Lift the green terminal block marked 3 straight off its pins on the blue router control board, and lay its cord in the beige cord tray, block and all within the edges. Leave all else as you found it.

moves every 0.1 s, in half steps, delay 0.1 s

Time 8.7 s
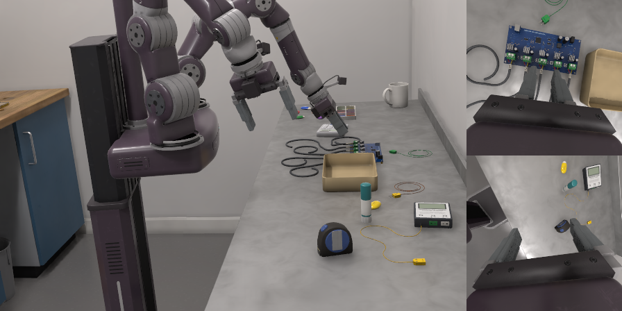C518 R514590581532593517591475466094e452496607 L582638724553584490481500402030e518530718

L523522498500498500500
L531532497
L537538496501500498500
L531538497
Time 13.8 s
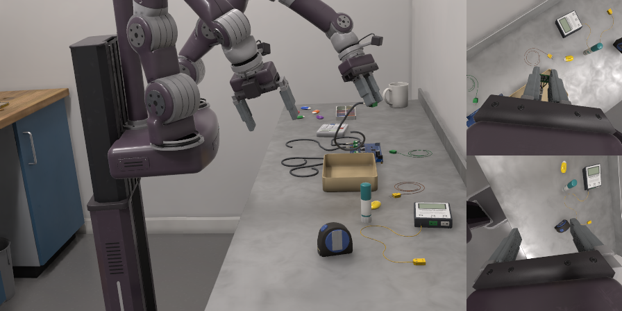C518 R515590581532593517591475466094e452496607 L589598648530585457417501444019e513516685

L498498493
hold
hold
hold
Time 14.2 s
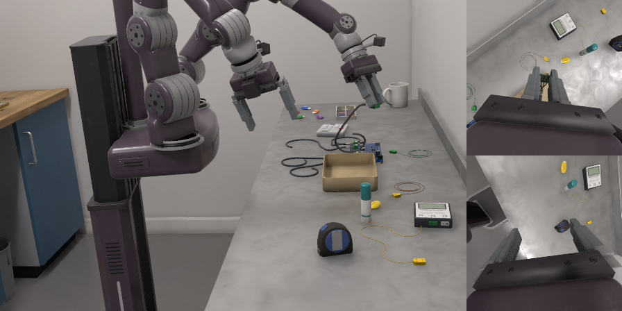C518 R514590581532593517591475466094e452496607 L589598646530584455416501446019e513517685

hold
hold
hold
hold
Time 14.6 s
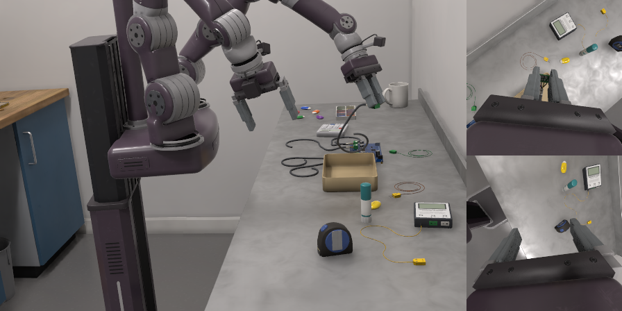C518 R514590581532593517591475466094e452496607 L589599645530584455416501446019e513517685

hold
hold
hold
hold
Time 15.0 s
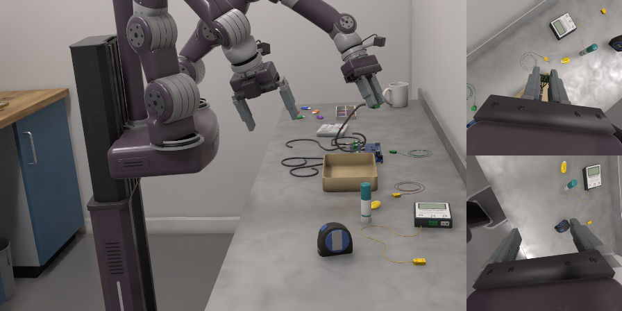C518 R514590581532593517591475466094e452496607 L589599645530584455416501446019e513517685

hold
hold
hold
hold
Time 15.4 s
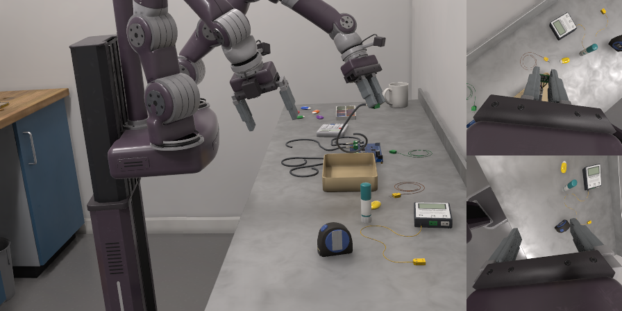C518 R514590581532593517591475466094e452496607 L589599646530584455416501446019e513517685

hold
L497516500
L497538500499500502500
L496558502
L495570503
